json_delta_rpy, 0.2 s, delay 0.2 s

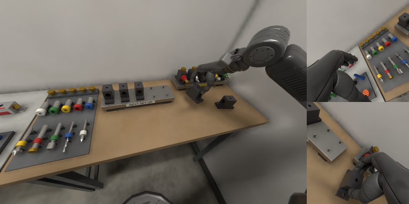R 506 -315 99, 0 0 -100, 98 22 0, 39, tips 15 18 125, 24 72 126, 7 72 126, -10 42 57, -22 41 51. L 386 323 213, 0 0 -100, -100 0 0, 96, tips 15 12 123, 21 -106 124, 4 -106 125, -13 -107 122, -28 -104 102. Base. Head -15 31. Camera 217 -24 361, 66 -22 -72, -24 -97 7

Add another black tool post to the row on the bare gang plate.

{"right": {"position": {"x": 18.8, "y": 43.6, "z": 1.7}, "rotation": {"roll": 0.0, "pitch": 0.1, "yaw": -3.3}, "grip": 0.25}, "left": {"position": {"x": 0.4, "y": 0.4, "z": -0.2}}}
